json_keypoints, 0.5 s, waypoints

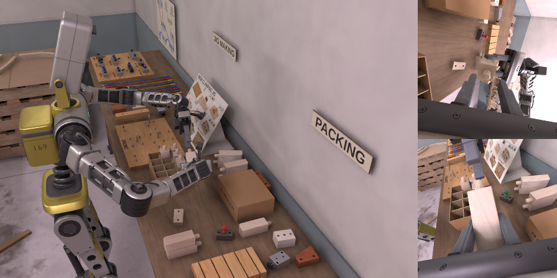R 471 -149 196, 11 85 -52, 99 -12 3, 40. L 482 -52 248, -8 -88 -48, -8 -47 88, 40. Base. Camera 110 -1416 1136, 27 81 -53, 95 -32 0
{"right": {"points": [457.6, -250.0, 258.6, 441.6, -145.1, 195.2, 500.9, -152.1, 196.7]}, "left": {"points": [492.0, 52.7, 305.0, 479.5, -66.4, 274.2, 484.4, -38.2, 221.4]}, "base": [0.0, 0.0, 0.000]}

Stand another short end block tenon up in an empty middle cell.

{"right": {"points": [457.6, -249.9, 259.1, 446.9, -145.5, 195.9, 495.8, -151.3, 197.1]}, "left": {"points": [487.4, 21.2, 285.8, 474.3, -98.1, 256.0, 479.1, -70.3, 203.0]}, "base": [0.0, 0.1, 0.000]}
